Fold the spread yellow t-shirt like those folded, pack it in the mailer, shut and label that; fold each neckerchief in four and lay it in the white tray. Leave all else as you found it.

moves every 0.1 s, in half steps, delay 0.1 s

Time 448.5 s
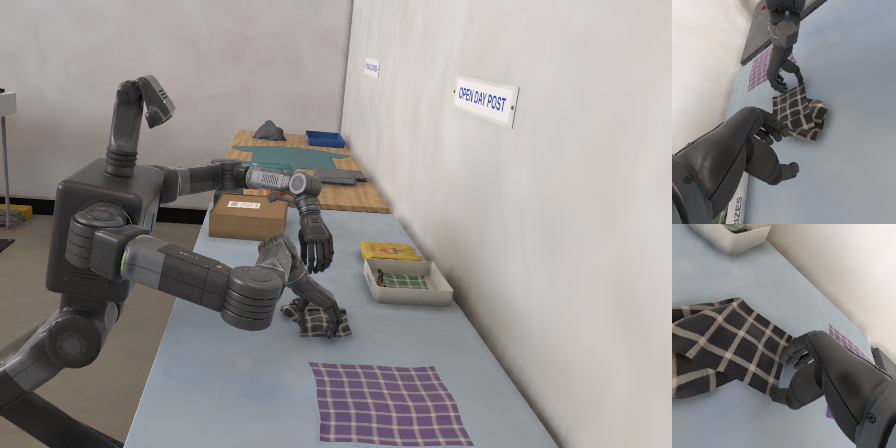C516 R499669585500600500600500507042t515518624i521575625m504576625r487576622l473577609e467616504 L490648640501600500461500592044t515483625i521424625m504424625r487423622l473421609e421606708

R498504498
L498498498
Ri500501501
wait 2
Rt500502500i500498500m500498500r500497500l500498500
Rt500505500i500495500m500496500r500495500l500496500
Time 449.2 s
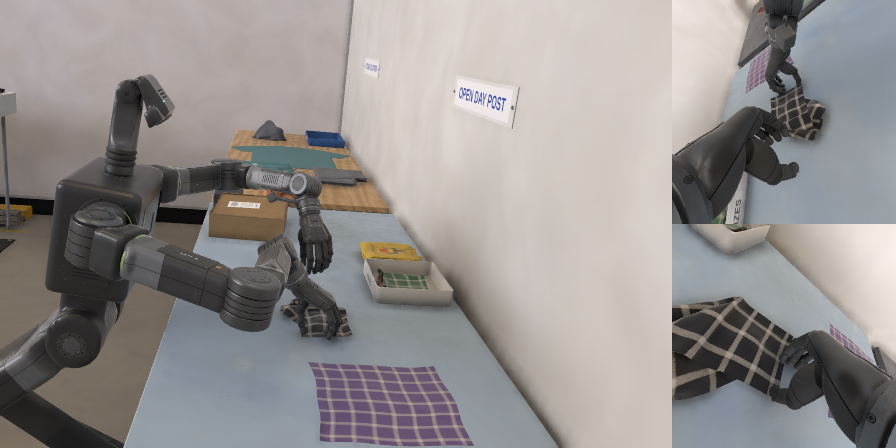C516 R500669585501600500600499506041t515518624i521574625m504576625r487576622l473577609e467617504 L490648639500600500463500593044t515483625i521424625m504424625r487423622l473421609e421606708

Ri500495500r500495500
Rt500504500i500495500m500496500r500495500l500496500
Rt500503500i500495500m500496500r500495500l500496500 L498498498500502500500
Rt500503500i500495500m500496500r500495500l500496500
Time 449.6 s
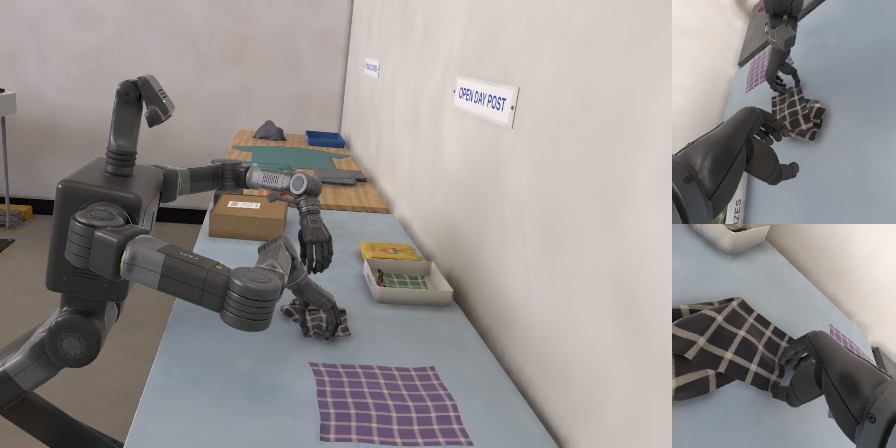C516 R500669585501600500600499506032t515523624i521569625m504571625r487569622l472572609e467617504 L490649639500600500463500593044t515483625i521424625m504424625r487423622l473421609e421606708

Rt500504500i500495500m500496500r500495500l500495500
Ri500495500m500496500r500495500l500495500
Rt500504500i500495500m500496500r500495500l500494500
Rt500504500i500495500m500496500r500495500l500494500
